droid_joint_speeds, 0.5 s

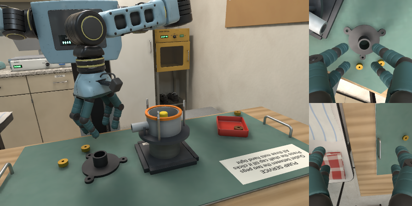R joints 112 54 -102 103 -77 93 138, 471 -235 243, 0 0 -100, 0 100 0, 112, tips 19 -66 131, 19 66 131, -19 66 131, -19 -66 131. L joints 93 25 -101 84 -86 81 8, 512 83 117, 0 1 -100, 63 -77 -1, 38, tips 18 26 131, 19 -28 131, -19 -27 131, -19 28 131. Torso joints 742. Base. Camera 966 146 322, -93 15 -33, 17 98 -4

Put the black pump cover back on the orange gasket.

[0.00, 0.00, 0.00, 0.00, 0.00, 0.00, 0.00, 0.00, 0.000, 0.000, 0.000, 0.000, 0.000, 0.000, 0.000, 0.000, 0.000, 0.000, 0.000, 0.000, -0.14, -0.10, -0.06, -0.12, -0.09, -0.13, -0.06, 0.70, 0.000, -0.001, -0.001, 0.000, 0.000, 0.001, 0.000, -0.001, 0.000, 0.000, 0.001, 0.000, 0.000, 0.000, 0.000, 0.000]
